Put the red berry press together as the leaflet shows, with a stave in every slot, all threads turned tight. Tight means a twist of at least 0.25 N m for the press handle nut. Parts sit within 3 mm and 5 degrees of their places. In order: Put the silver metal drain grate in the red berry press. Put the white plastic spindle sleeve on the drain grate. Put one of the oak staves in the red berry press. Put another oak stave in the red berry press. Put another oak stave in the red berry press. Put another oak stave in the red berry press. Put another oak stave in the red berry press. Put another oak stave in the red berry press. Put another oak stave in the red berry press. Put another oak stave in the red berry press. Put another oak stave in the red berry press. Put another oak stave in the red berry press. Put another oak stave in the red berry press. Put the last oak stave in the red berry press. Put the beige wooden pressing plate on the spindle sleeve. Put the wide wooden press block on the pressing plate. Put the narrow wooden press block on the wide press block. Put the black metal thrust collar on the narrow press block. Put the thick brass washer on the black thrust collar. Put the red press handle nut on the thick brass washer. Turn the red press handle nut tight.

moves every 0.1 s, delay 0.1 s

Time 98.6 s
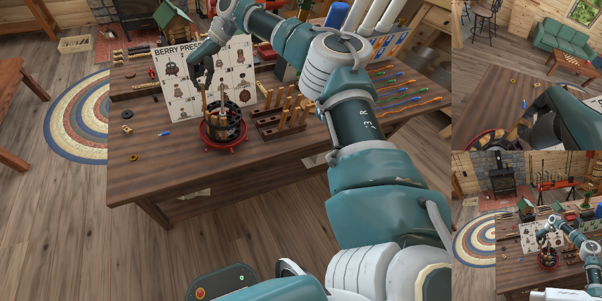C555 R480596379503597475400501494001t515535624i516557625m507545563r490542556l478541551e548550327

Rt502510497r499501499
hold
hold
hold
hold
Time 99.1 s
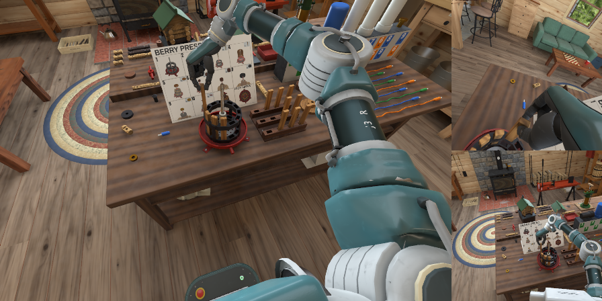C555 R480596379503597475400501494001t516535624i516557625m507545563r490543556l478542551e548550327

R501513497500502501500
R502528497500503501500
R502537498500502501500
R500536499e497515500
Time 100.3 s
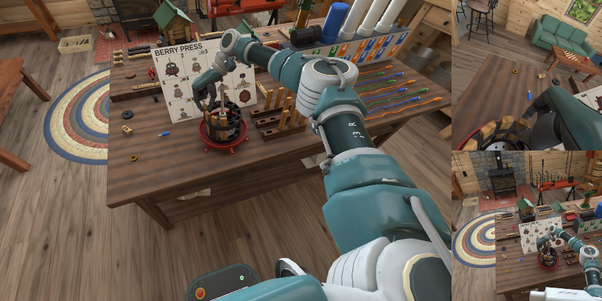C555 R481619379501597475400500496005t515532624i516559626m507545563r490543556l478542551e549561327

Rt500498500i499504500m500500502r500499502l500499502
Rm500500504r500498506l501497503
R500494498500501500500t500498500i500503500m500499504r500499504l501498505
R499481498501502500500t500497500i500503500m499499507r501497504
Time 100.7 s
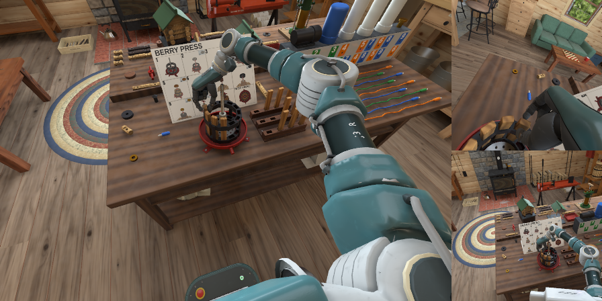C555 R481619379501597475400500496009t516530624i515564626m507545566r490541560l478539553e549560327

R499467500501505499500r501498504l500500502
R500457504502511498500m500501504l500500502
R501460512503516498500m500500502r500500502
R503474527503519498500m500500502r499500502l500500502e495483500
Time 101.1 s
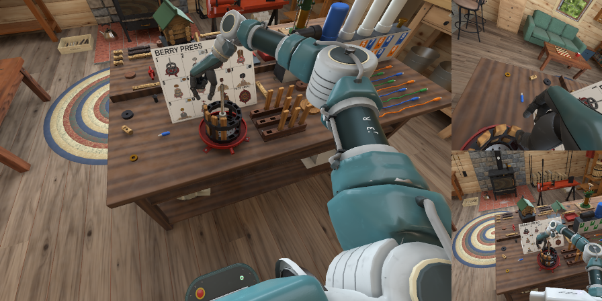C555 R481605381500597477400501508013t515528624i515566626m506544572r491539564l478539557e553554327

R505492539503519498500r499501501
R508506543503518498500m500500502r500501501l500500502
R515515540503518498500m500500501r500501501
R526517533504519497500
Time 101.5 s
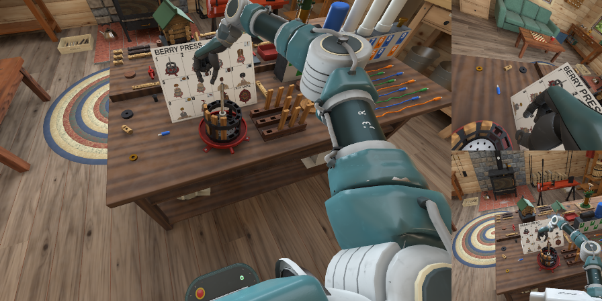C555 R484602397497598482406503534013t515527624i515566626m506543574r490540565l478539559e548550327

R536515524504519497500
R543512514504518497500l501500500e530499495
R546509507504518498500e540495492
R547507503504519498500e542493490
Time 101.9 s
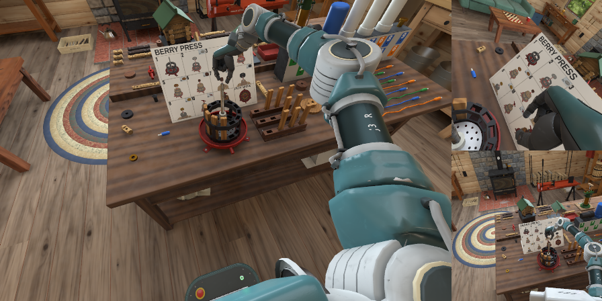C555 R499608407497599487419505558013t515527624i515566626m506543574r490540566l479539560e553552326

R547508503503519498500
R547507503503518498500
R547507503503518497500
R547507502503518497500
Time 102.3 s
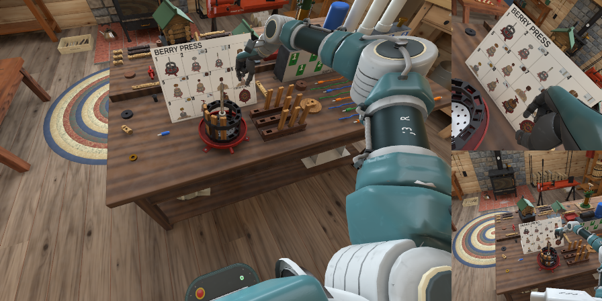C555 R519611409496600493438503578013t515527624i515566626m506543574r490540566l479539559e570549321

R546507502503518497500e521495489
R546507503503518498500e518494489
R541508503503517498500
R530512501502513498500
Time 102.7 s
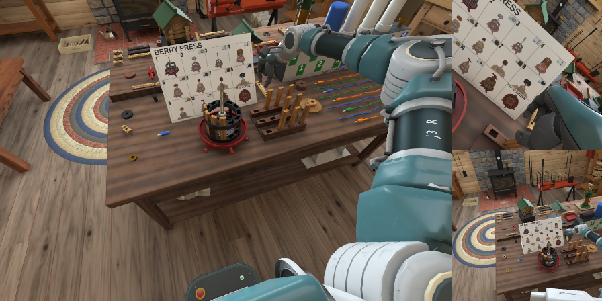C555 R539615411498600498460501592013t515527624i515566626m506543574r490540566l479539559e580546316

R516512500502508498500
R506507499
hold
R499499498500500500500
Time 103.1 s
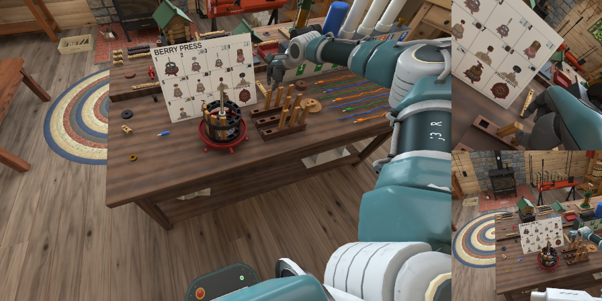C555 R545619412500600500470500595013t515527624i515566626m506543574r490540566l479539559e582547314

hold
R499502498
R499509499
R499515499t499505500i500494500
R499516498
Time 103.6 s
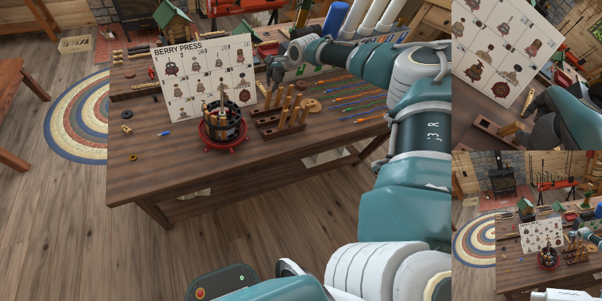C555 R545621412500600500470500595013t515527624i515566626m506543574r490540566l479539559e582548315

R499511498t500505500i501493500
R499505498t500505500i501493500
Rt500504500i501494500
R499499498t500502500i500495500
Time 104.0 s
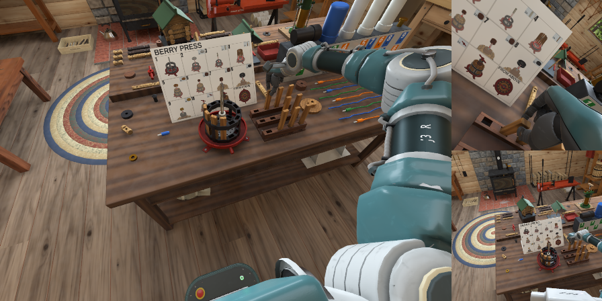C555 R545626412500600500470500595003t515533625i516558626m506543574r490540566l479539559e581550315

Rt501504499i501494498
Rt501509497i501491496m500500497r500500497l500500498
Rt501511496i502490495
Rt501512496i502489496m500500497r500500497l501500497
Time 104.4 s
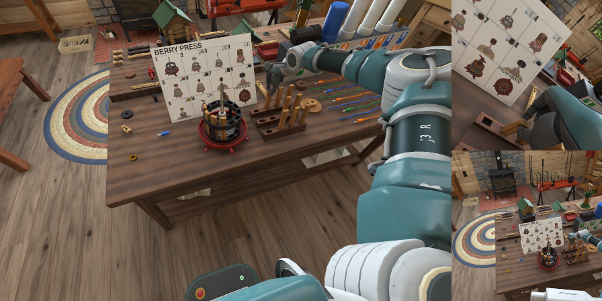C555 R545626412500600500470500595001t515534625i516556626m506544573r490540565l479539558e581550315

Rm500500497r500500497
Rt501511497m500500497r500500497l501501498
Rm500500497r500500497l500500498
hold
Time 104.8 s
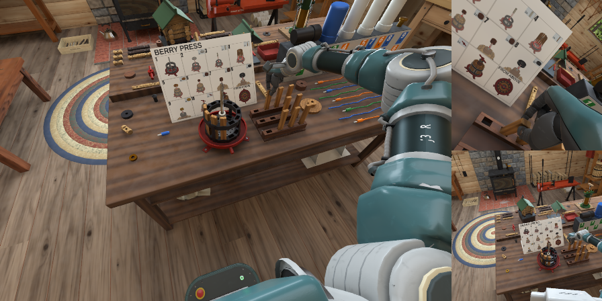C555 R545626412500600500470500595001t515534624i516556626m506544568r490540561l479540555e581550315

R499498498m500500497r500501497l500500498
R499487498
R499474498m500500497r500501497l500501498
R499460497e503482497
R498452496499499500500m500501498r500501498l500501498
